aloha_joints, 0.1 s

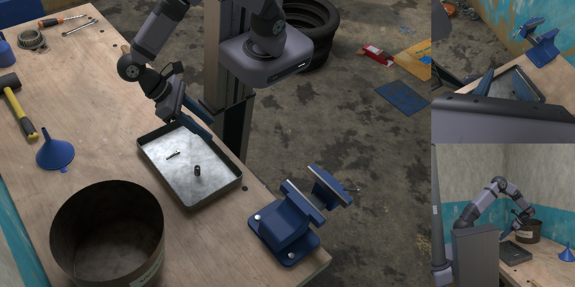R joints 89 38 95 29 83 28, 199 -312 145, 48 52 -71, 76 -65 3, 52. Torso joints 876. Camera 797 -747 956, -51 40 -76, 59 81 3
[1.550, 0.668, 1.665, 0.512, 1.453, 0.485, 0.40, 0.876]

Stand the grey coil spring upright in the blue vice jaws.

[1.618, 0.667, 1.756, 0.630, 1.346, 0.509, 0.40, 0.876]
